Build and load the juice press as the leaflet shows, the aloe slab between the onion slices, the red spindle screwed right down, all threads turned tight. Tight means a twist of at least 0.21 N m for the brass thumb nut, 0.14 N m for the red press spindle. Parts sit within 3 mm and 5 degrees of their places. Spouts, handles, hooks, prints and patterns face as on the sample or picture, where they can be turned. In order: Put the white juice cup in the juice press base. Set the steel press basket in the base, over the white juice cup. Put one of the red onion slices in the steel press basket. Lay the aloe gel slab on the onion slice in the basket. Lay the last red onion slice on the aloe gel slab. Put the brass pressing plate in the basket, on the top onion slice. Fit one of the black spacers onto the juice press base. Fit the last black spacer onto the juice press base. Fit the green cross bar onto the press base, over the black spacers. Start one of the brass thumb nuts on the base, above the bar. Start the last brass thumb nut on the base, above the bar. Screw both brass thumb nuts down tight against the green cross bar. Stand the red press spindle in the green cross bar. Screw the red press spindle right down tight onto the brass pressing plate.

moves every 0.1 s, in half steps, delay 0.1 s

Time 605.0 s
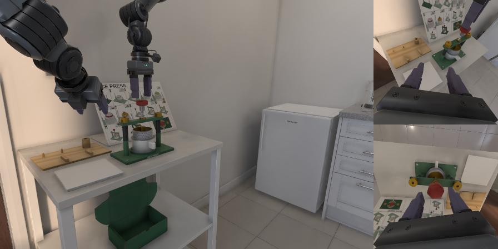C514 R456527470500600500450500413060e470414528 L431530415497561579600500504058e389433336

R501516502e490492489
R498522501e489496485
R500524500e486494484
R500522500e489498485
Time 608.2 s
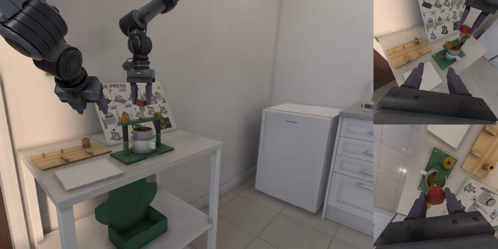C514 R456534470500600500404500526045e474425530 L431530415497561579600500504058e389433336

R500504500500610500500
R500504500500612500500
R500504500500612500500
R500504500500610500500e520530504
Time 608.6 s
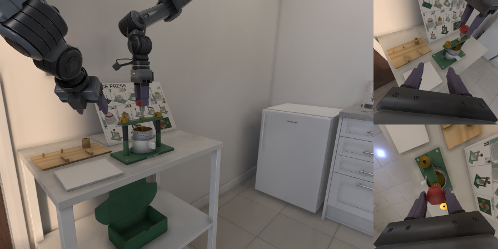C514 R456534470500600500454500589045e479433532 L431530415497561579600500504058e389433336

R500504500500610500500
R500504500500610500500e511516501
R500504500500610500500e504506501
R500504500500612500500e500500500
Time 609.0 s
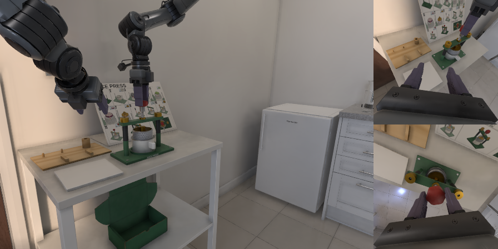C514 R456534470500600500533500594045e482438533 L431530415497561579600500504058e389433336

R500504500500612500500e502504499
R500504500500610500500e500500500
R500504500500610500500e500500500
R500504500500610500500e506510500
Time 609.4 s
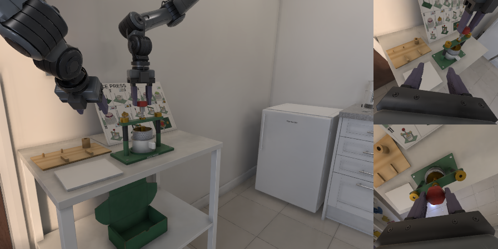C514 R456535470500600500592500539045e482438533 L431530415497561579600500504058e389433337

R500504500500610500500e505506503
R500504500500610500500e502504499
R500504500500610500500e498498501
R500504500500612500500
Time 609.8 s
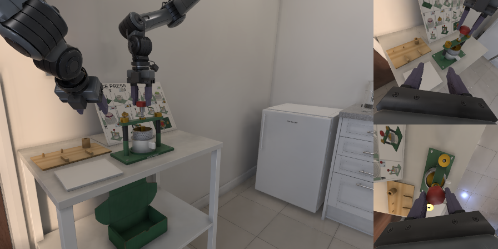C514 R456535470500600500591500459045e483439533 L431530415497561579600500504058e389433336

R500502500500610500500e502502499
R500502500500610500500e502502499
R500502500500610500500e497496499
R500502500500608500500e502504499
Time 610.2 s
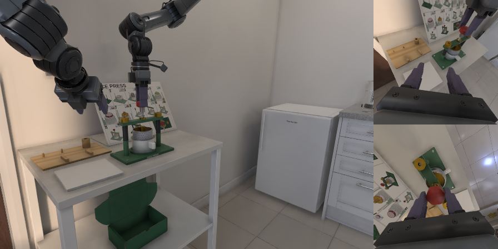C514 R456535470500600500531500405045e483439533 L431530415496561579600500504058e389433336

R500502500500598500500
R500502500500586500500
R500502500500568500500
R499502498500548500500e530542496
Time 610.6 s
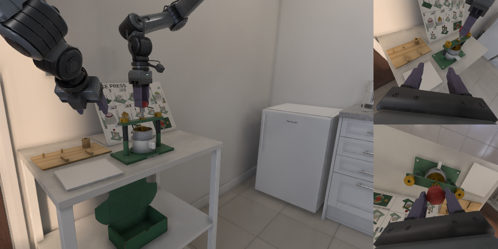C514 R456535470500600500463500407045e485442533 L431530415497561579600500504058e389433336

R500502500500524500500e532544494
R500502500500508500500
hold
hold
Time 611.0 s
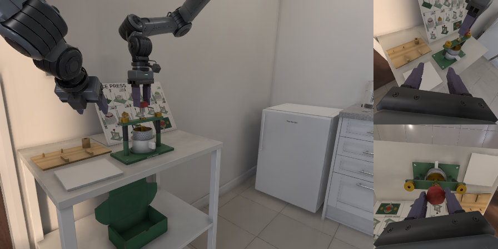C514 R456535470500600500448500415045e490449532 L431530415497561579600500504058e389433337

R500502500500498500510
R500502500500498500509
hold
hold
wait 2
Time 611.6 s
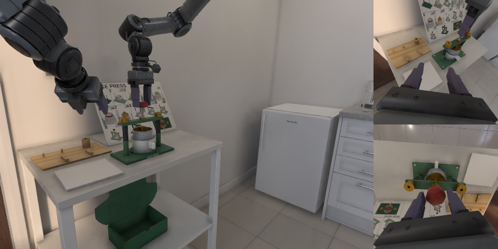C514 R456536470500600500448500414054e490449532 L431530415497561579600500504058e389433337

R500500500500498500500
R500500500500482500500e485478505
R500500500500464500500e466452507
R498498501500442500500e461446504
R500498500500424500500
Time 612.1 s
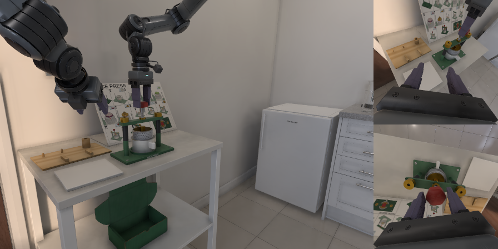C514 R456536470500600500460500408054e487444533 L431530415497561579600500504058e389433337

R502500499500408500500
R500500500500398500500e478468499
R498500501500392500500e482474497
R500500500500390500500
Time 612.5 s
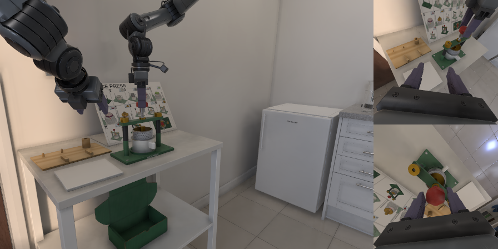C514 R456536470499600500526500403054e481437533 L431530415497561579600500504058e389433336

R502500499500392500500
R498498501500392500500
R500500500500392500500e475466489
R500500500500392500500
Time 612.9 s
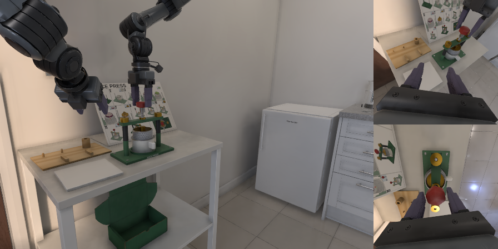C514 R456535470500600500589500454054e478431532 L431530415496561579600500504058e389433336

R500500500500390500500
R500500500500390500500e473462482
R500500500500392500500
R500498500500392500500e483474487
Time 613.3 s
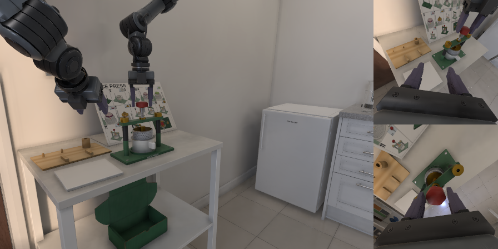C514 R456536470500600500594500534054e472423529 L431530415497561579600500504058e389433336

R500500500500390500500e491488492
R500500500500392500500e494492496
R500500500500392500500e500500500
R500500500500392500500e500500500
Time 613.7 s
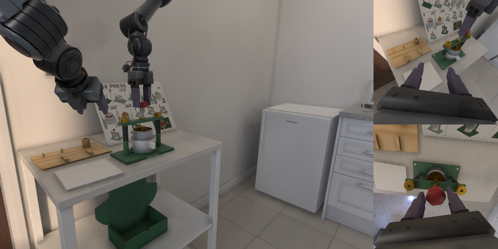C514 R456536470500600500539500592054e469419526 L431530415497561579600500504058e389433336

R500500500500392500500e500500500
R500500500500390500500e503506501
R500500500500392500500e500500500
R500500500500392500500e501500502
